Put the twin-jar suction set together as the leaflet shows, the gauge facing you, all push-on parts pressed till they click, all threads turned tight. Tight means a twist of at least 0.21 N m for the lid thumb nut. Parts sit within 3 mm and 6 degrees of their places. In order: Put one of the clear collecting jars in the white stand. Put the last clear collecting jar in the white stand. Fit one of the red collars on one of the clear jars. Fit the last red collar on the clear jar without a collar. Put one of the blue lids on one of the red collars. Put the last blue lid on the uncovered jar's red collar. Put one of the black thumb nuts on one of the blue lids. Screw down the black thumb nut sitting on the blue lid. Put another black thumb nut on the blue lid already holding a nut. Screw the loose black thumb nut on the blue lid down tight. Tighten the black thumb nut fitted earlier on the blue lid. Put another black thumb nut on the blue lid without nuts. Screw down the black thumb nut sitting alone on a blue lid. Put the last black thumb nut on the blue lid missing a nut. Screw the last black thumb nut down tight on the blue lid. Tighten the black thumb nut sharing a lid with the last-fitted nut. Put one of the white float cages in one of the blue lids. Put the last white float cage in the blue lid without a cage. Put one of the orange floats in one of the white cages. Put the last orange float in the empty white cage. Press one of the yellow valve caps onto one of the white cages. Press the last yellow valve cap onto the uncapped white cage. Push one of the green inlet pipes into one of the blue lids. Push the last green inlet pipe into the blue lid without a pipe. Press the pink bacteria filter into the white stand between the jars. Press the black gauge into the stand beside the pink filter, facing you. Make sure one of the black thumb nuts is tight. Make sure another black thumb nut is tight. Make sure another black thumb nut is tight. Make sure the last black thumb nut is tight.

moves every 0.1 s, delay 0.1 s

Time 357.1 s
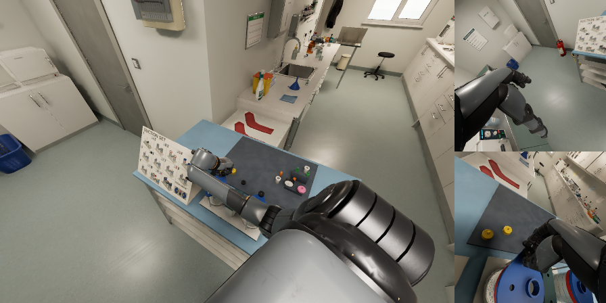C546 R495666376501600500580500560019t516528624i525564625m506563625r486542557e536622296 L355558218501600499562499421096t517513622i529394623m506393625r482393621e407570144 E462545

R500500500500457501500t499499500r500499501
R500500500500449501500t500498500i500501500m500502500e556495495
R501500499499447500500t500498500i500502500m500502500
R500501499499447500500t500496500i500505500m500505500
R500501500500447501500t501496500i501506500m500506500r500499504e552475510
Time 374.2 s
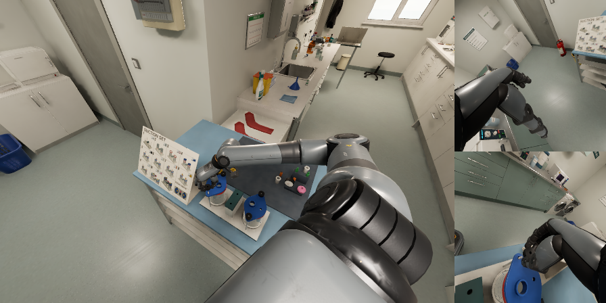C546 R478657349500600499403500478019t517527624i525562625m506563625r486543556e578579326 L355558218501600499562499421096t517513622i529394623m506393625r482393621e407570145 E462545

Re501532482
R500500500e498533480
Re495533479
Rt501512497e493533478
Re490534476
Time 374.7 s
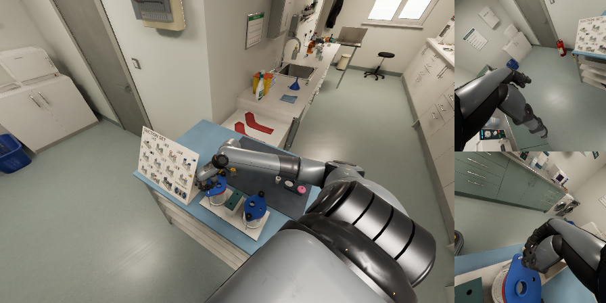C546 R478657349499600499402499478019t517527624i525562625m506563625r486543556e578595316 L355558218501600499562499421096t517513622i529394623m506393625r482393621e407570144 E462545

Re486532475
Re485527478
R500501499
hold
hold
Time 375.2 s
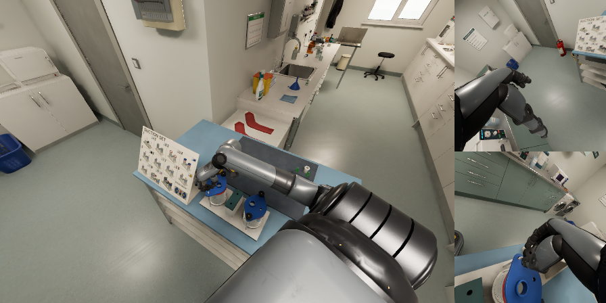C546 R478657349500600499402500478019t517527624i525562625m506563625r486543556e572609305 L355558218501600499562499421096t517513622i529394623m506393625r482393621e407570145 E462545

hold
R500501500
R500503501
R499504501
R499505500
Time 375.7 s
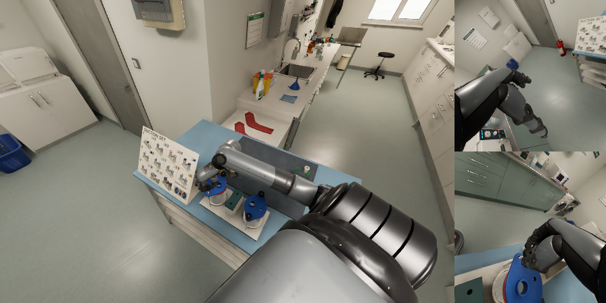C546 R478658349500600500402500478019t517527624i525562625m506563625r486543556e572609305 L355558218501600499562499421096t517513622i529394623m506393625r482393621e407570145 E462545

R500505500
R500505500
R500506500
R500506500
R500505500
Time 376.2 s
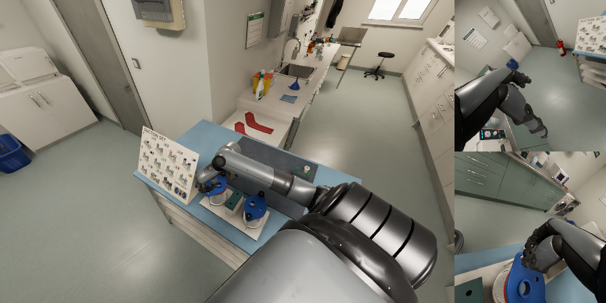C546 R478661349500600500402500478019t517527624i525562625m506563625r486543556e571609305 L355558218501600499562499421096t517513622i529394623m506393625r482393621e407570144 E462545

R500505500
R500505500
R500505500
R501506500
R501506500t501513497
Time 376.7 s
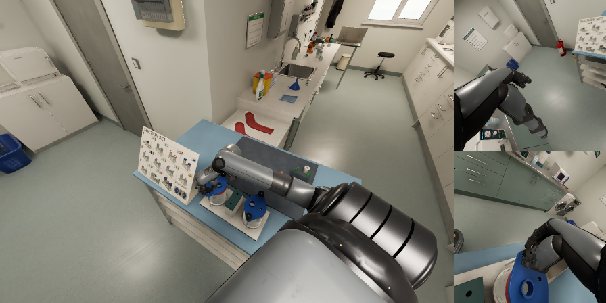C546 R478664350500600500402500478019t517526624i525562625m506563625r486543556e571610305 L355558218501600499562499421096t517513622i529394623m506393625r482393621e407570145 E462545

R500506500t501512497
R500506500
R500504501
R500500500t502515496m500493497
hold
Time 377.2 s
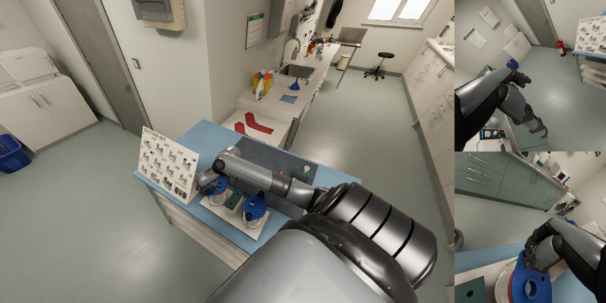C546 R478666350500600500402500478019t517526623i525562625m506562625r486543556e570611305 L355558218501600499562499421096t517513622i529394623m506393625r482393621e407570145 E462545

R500500501
hold
hold
hold
R500501501501506500500t501512498m500494498
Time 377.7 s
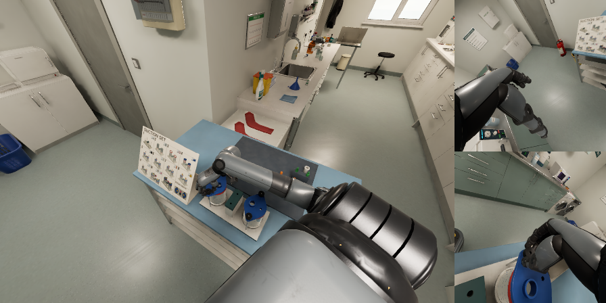C546 R478666349500600500402500478019t517527623i525562625m506562624r486543556e571610304 L355558218501600499562499421096t517513622i529394623m506393625r482393621e407570145 E462545

R501501501501514500500
R501502501500530500500t501513497
R501502501500545500500t501514496m500493497e499522456
R501502500500551500500t501516496i499492498m500492497
R500502500500553500500
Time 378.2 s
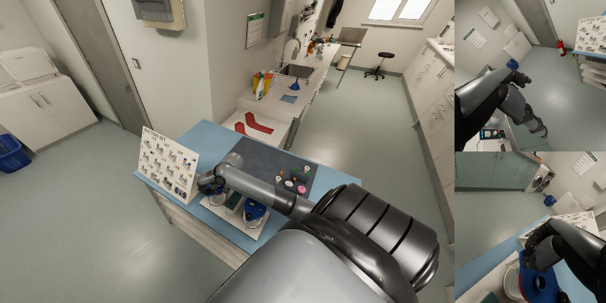C546 R478666350500600500404500530019t517527624i525562625m506563625r486543556e572616293 L355558218501600499562499421096t517513622i529394623m506393625r482393621e407570145 E462545

R500502500501553500500t502516496
R501502500501553499500m500491496e457518452
R501502500500553499500e469509479
R501502499500553499500e481503506
R501502499500553500500e483501523
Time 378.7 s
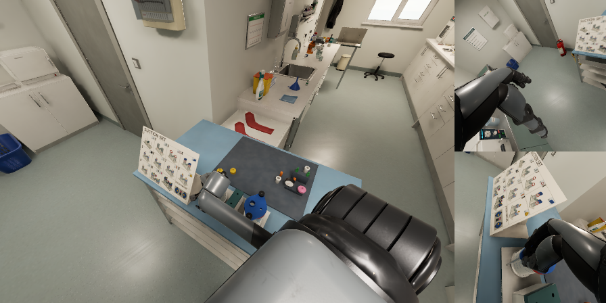C546 R478666350500600500472500596019t516528624i525562625m506564625r486543556e556626270 L355558218501600499562499421096t517513622i529394623m506393625r482393621e407570145 E462545

R501502500500554500500e478500531
R502502500500553499500e469499530
R501501499500549499500e462499520
R501501499500531499500
R501501499500511499500
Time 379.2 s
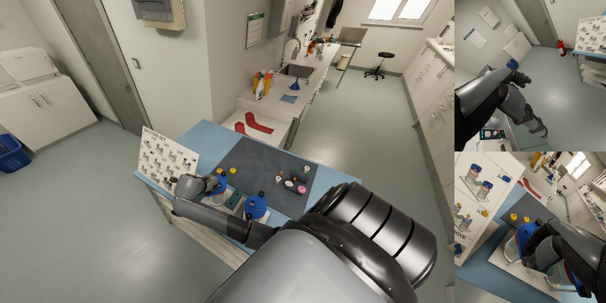C546 R478666350499600501560500580019t516528624i525563625m506564625r486543556e541626282 L355558218501600499562499422096t517513622i529394623m506393625r482393621e407570144 E462545

hold
hold
R500500500499498499500t502511497i500493498m500493498
R499499501499493499500t500504499i500498499m500498499
R499499501499475500500t500499500i500501500m500501500
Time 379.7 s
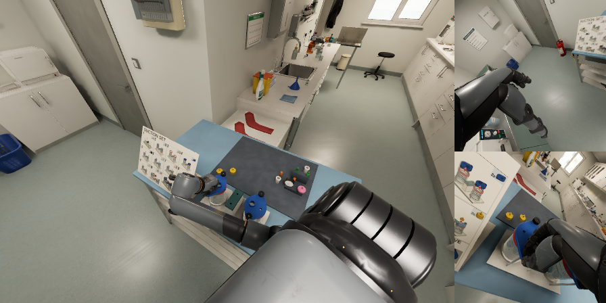C546 R478666350500600500562499579019t517527624i525562625m506563625r486543556e538626283 L355558218501600499562499421096t517513622i529394623m506393625r482393621e407570144 E462545

R499500500500457500500i500502500m500502500e549495507
R500500499500448500500t500499500i500502500m500502500
R501500499499447500500t500498500i500503500m500502500
R501500499499447501500t499495500i501507500m500505500r500499502e555476520
R501500499500447501500t500495500i501507500m500506500r500499505
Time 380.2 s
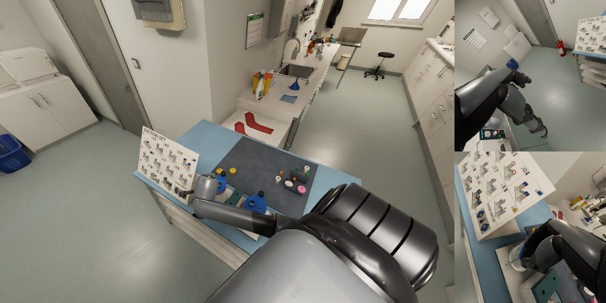C546 R477666350501600500484500599025t517524624i525566625m506566625r486543556e560622287 L355558218501600499562499421096t517513622i529394623m506393625r482393621e407570145 E462545

R501500500500447500500t500498500r500499506
R500499500499447500500r500499505e535453544
R500499500499449501500r500499505
R501499501499451501500r500499504
R502499502499454501500r500499503
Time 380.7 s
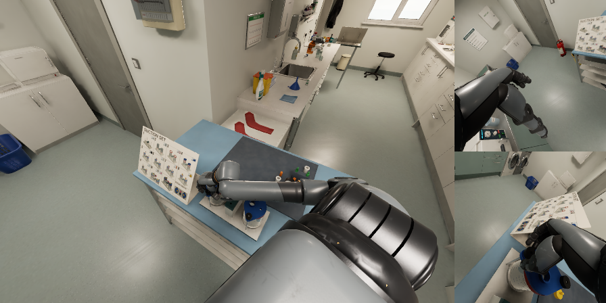C546 R478666349501600501409501541034t517522624i526572625m506572625r487541564e581601307 L355558218501600499562499421096t517513622i529394623m506393625r482393621e407570145 E462545

R502498503499458500500
R502498504499460500500r500500501e481470531
R501498503499459500500
R500498500499459500500
R499497499499470500500
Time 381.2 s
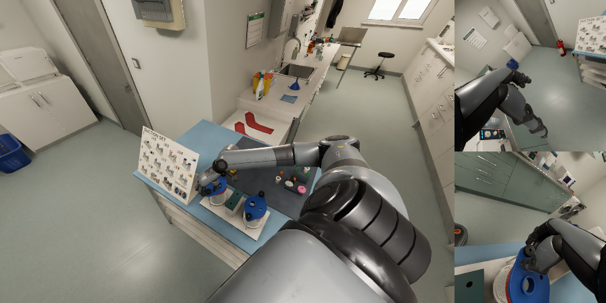C546 R479666350501600501407501464034t517522624i526572625m506572625r487540566e575581327 L355558218501600499562499421096t517513622i529394623m506393625r482393621e407570144 E462545

R498498500499486500500
R499499500
hold
hold
hold
